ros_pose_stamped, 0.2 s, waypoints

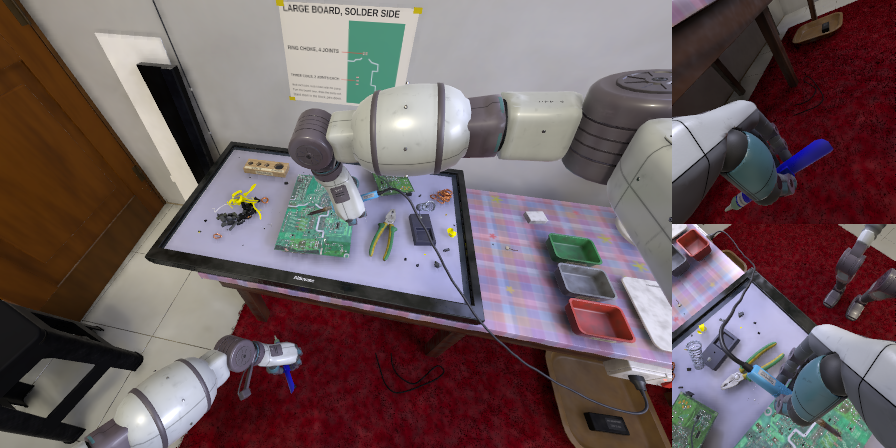R 719 -52 799, 66 -20 -72, -75 -24 -62, 13, tips 20 42 153, 31 75 154, 6 76 155. L 411 167 308, -10 3 -99, -41 91 7, 19, tips 22 -36 153, 29 -76 154, 5 -75 154. Base. Head 0 52. Camera 231 0 1315, 62 0 -78, 0 -100 0
right_pose: {position: {x: 0.7187, y: -0.0521, z: 0.7993}, orientation: {x: -0.710, y: 0.598, z: -0.340, w: 0.148}}
right_gripper: {position: 0.0127}
right_thumb: {thumb_x: 0.0196, thumb_y: 0.0421, thumb_z: 0.1526}
right_index: {index_x: 0.0306, index_y: 0.0746, index_z: 0.1543}
right_middle: {middle_x: 0.0057, middle_y: 0.0756, middle_z: 0.1548}
left_pose: {position: {x: 0.4109, y: 0.1674, z: 0.3077}, orientation: {x: 0.209, y: -0.977, z: -0.025, w: 0.045}}
left_gripper: {position: 0.0187}
left_thumb: {thumb_x: 0.0218, thumb_y: -0.0365, thumb_z: 0.1531}
left_index: {index_x: 0.0292, index_y: -0.0764, index_z: 0.1537}
left_middle: {middle_x: 0.0053, middle_y: -0.0748, middle_z: 0.1535}
base: {forward: 0.0000, left: 0.0000, turn_left: 0.000}
head: {pan: -0.001, tilt: 0.902}

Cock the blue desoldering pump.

right_pose: {position: {x: 0.7187, y: -0.0514, z: 0.8003}, orientation: {x: -0.711, y: 0.597, z: -0.340, w: 0.149}}
right_gripper: {position: 0.0000}
right_thumb: {thumb_x: 0.0211, thumb_y: 0.0710, thumb_z: 0.1411}
right_index: {index_x: 0.0295, index_y: 0.0557, index_z: 0.1471}
right_middle: {middle_x: 0.0069, middle_y: 0.0665, middle_z: 0.1511}
left_pose: {position: {x: 0.3909, y: 0.1974, z: 0.3877}, orientation: {x: 0.324, y: -0.935, z: -0.006, w: 0.145}}
left_gripper: {position: 0.0040}
left_thumb: {thumb_x: 0.0212, thumb_y: -0.0476, thumb_z: 0.1501}
left_index: {index_x: 0.0291, index_y: -0.0713, index_z: 0.1522}
left_middle: {middle_x: 0.0057, middle_y: -0.0691, middle_z: 0.1510}
base: {forward: -0.0003, left: 0.0000, turn_left: 0.000}
